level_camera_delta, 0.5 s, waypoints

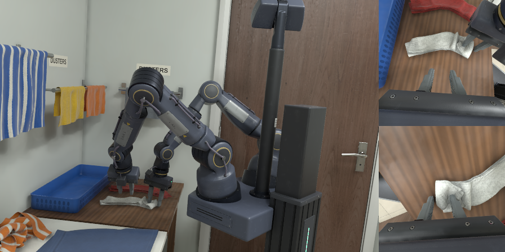R -106 529 1439, -11 99 4, -93 -12 36, 35. L -212 454 1333, 4 85 53, 100 0 -8, 34. Base. Camera 552, 1 13 99, 100 -8 0

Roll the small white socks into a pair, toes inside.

R499503500500500501500 B500500500
